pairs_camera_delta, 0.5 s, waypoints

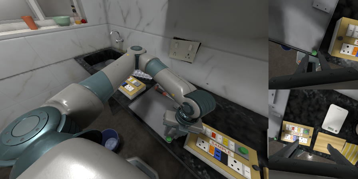R 531 186 232, 0 71 71, 84 39 -39, 128. L 184 226 452, -1 70 71, 96 21 -20, 39. Base. Camera 1387, 0 -71 -71

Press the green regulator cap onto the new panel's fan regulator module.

R: position x=-1 y=-1 z=+0 rotation rx=+0.0 ry=+0.0 rz=-0.1 | L: position x=+4 y=+19 z=+9 rotation rx=-0.3 ry=+0.3 rz=-0.3 | base forward=+0 left=+0 turn_left=+0.0
